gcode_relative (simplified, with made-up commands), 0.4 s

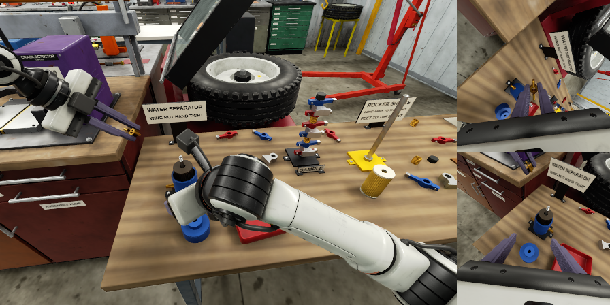R 405 181 148, 41 51 -75, 78 -63 0, 93. L 506 382 213, 51 -33 -80, 83 -5 56, 20. Base. Head 15 41. Camera 151 22 527, 72 20 -66, 26 -96 0

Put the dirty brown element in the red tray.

T1 G91 G1 X65.0 Y28.8 Z14.8 A-0.2 B0.1 C9.8 S93.5
T2 G91 G1 X0.0 Y0.0 Z0.0 A0.0 B0.0 C0.0 S0.0
